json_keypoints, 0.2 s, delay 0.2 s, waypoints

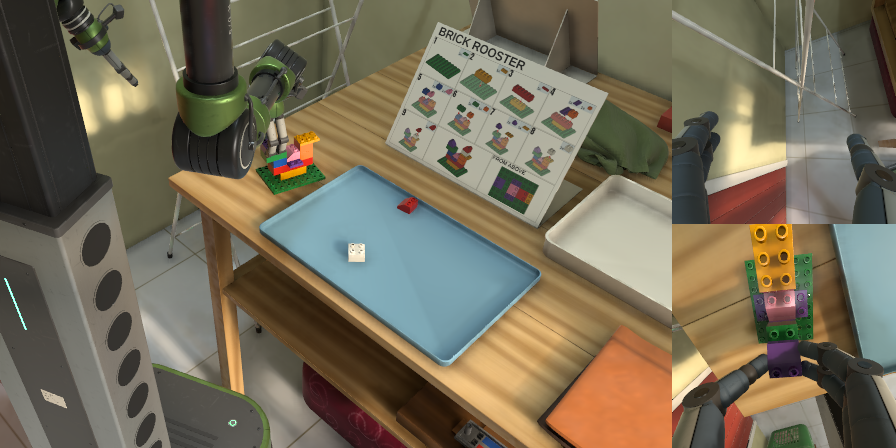R 432 -118 99, 2 1 -100, -64 -77 -2, 25, tips 0 -21 144, 12 21 145, -12 21 146. L 487 281 193, 66 10 -74, -42 -78 -47, 126, tips 0 75 145, 12 -74 147, -12 -74 147. Base. Camera -657 -661 951, 71 25 -66, 36 -93 4
{"right": {"points": [430.4, -118.7, 218.9, 446.7, -100.4, 99.3, 417.9, -135.2, 98.6], "thumb": [0.0, -20.9, 143.8], "index": [11.5, 21.3, 145.2], "middle": [-11.5, 21.3, 145.6]}, "left": {"points": [407.7, 269.9, 282.4, 456.4, 224.6, 158.7, 517.6, 338.0, 227.5], "thumb": [0.0, 75.2, 145.4], "index": [11.5, -74.1, 146.5], "middle": [-11.5, -74.1, 146.5]}, "base": [0.0, 0.0, 0.000]}

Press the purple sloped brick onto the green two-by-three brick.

{"right": {"points": [429.5, -119.5, 220.8, 447.4, -99.1, 101.3, 415.5, -137.4, 100.4], "thumb": [0.0, -24.2, 144.0], "index": [11.5, 24.7, 145.5], "middle": [-11.5, 24.6, 145.9]}, "left": {"points": [408.1, 270.2, 283.8, 455.2, 225.0, 159.4, 518.0, 337.7, 228.0]}, "base": [1.0, 0.3, 0.000]}
